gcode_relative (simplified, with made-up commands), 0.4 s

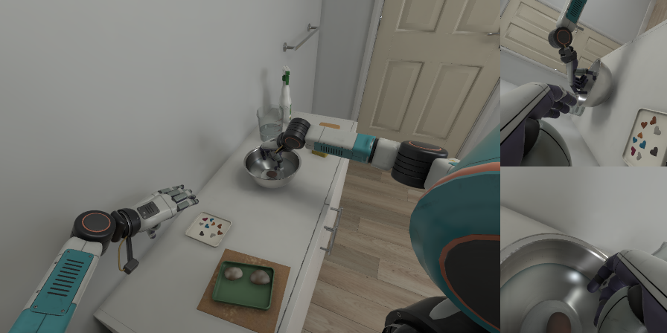R 737 9 73, 6 1 -100, 96 28 6, 32, tips 15 13 109, 15 82 110, 6 36 87, -9 32 78, -18 33 70. L 538 362 154, 49 -18 -85, -25 91 -34, 93, tips 15 24 116, 21 -117 111, 4 -118 115, -13 -119 111, -29 -113 89. Camera 40 281 688, 74 -21 -64, -32 -95 -7

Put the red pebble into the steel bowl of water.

T1 G91 G1 X-4.4 Y-1.4 Z54.1 A1.1 B-3.2 C-0.1 S31.9
T2 G91 G1 X0.0 Y-0.1 Z0.0
